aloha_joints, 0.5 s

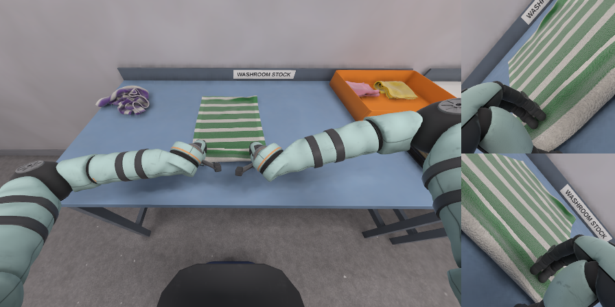R joints 97 50 -99 121 58 -88 135, 513 -82 817, 14 0 -99, 99 3 14, 37, tips 13 14 104, 18 64 105, 3 64 105. L joints 68 48 -66 120 56 -105 118, 523 101 817, 15 0 -99, -99 -3 -15, 39, tips 13 -14 105, 18 -65 105, 3 -65 105. Torso joints 172. Base. Head 0 40. Camera 191 0 1278, 60 0 -80, 0 -100 0
[1.183, 0.846, -1.144, 2.095, 0.981, -1.825, 2.062, 0.48, 0.013, -0.014, 0.105, 0.018, -0.065, 0.105, 0.003, -0.065, 0.105, 1.692, 0.870, -1.724, 2.109, 1.004, -1.541, 2.349, 0.46, 0.013, 0.014, 0.104, 0.018, 0.064, 0.105, 0.003, 0.064, 0.105, 0.172, 0.000, 0.000, 0.000, 0.000, 0.700]

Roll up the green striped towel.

[1.165, 0.839, -1.159, 2.120, 0.912, -1.851, 2.093, 0.28, 0.013, -0.021, 0.105, 0.018, -0.055, 0.106, 0.003, -0.055, 0.105, 1.690, 0.861, -1.746, 2.121, 0.947, -1.576, 2.404, 0.29, 0.013, 0.019, 0.104, 0.018, 0.055, 0.105, 0.004, 0.055, 0.105, 0.172, 0.000, 0.000, 0.000, -0.001, 0.700]
